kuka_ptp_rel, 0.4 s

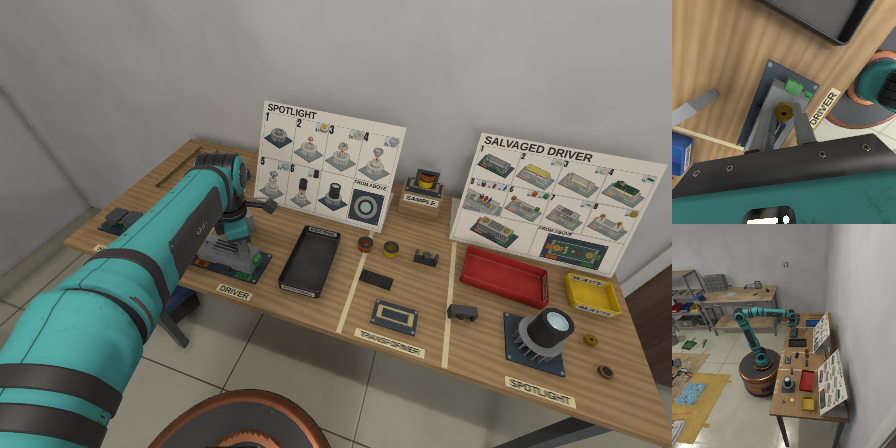R joints -38 -14 120 0 74 -110, 410 267 76, 0 -1 -100, -54 -84 1, 24. Base. Camera 158 -193 674, 56 40 -73, 60 -80 2

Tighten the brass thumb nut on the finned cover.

PTP_REL {A1 0.05, A2 0.11, A3 -0.07, A4 -0.07, A5 0.26, A6 46.02}
GRIP(0.2)
